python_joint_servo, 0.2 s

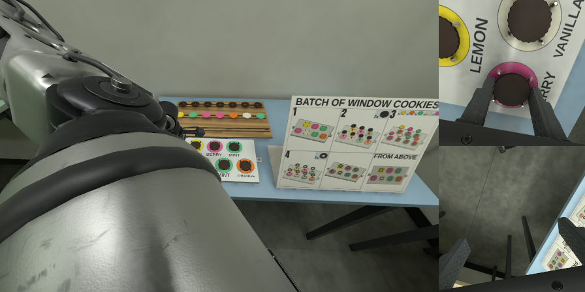R joints 111 42 -66 115 -56 115 -95, 305 -152 400, 0 0 -100, 0 100 0, 110. L joints 57 116 -108 136 -119 48 -6, 138 413 31, 0 0 -100, -58 -82 0, 43. Torso joints 481. Base. Head 57 50. Camera 82 65 499, 35 54 -77, 84 -54 0
right.servo_j([1.944, 0.727, -1.156, 2.013, -0.985, 2.007, -1.661])
right.gripper.move(0.110)
left.servo_j([0.997, 2.030, -1.894, 2.381, -2.084, 0.830, -0.107])
left.gripper.move(0.043)
torso.move(0.481)
base.move(0.000, 0.000, 0.000)
head.move(0.995, 0.872)

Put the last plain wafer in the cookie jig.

left.servo_j([0.996, 2.011, -1.912, 2.368, -2.107, 0.816, -0.087])
left.gripper.move(0.037)
head.move(0.994, 0.872)
